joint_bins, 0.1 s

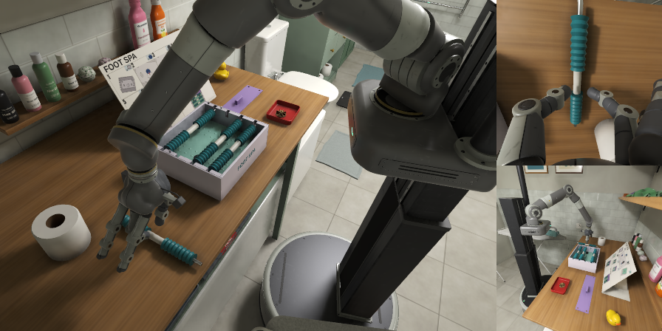R joints -38 57 -17 90 21 40 -79, 603 278 72, 2 7 -100, 31 95 7, 28, tips 0 -27 176, 30 124 157, 0 25 178, -30 125 157. Torso joints 920. Base. Camera 317 683 731, 10 -71 -69, -98 -19 6

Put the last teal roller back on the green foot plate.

129 133 130 125 129 125 129 47 128 128 128 128 128 128 128 128 128 128 128 128 128 128 128 128
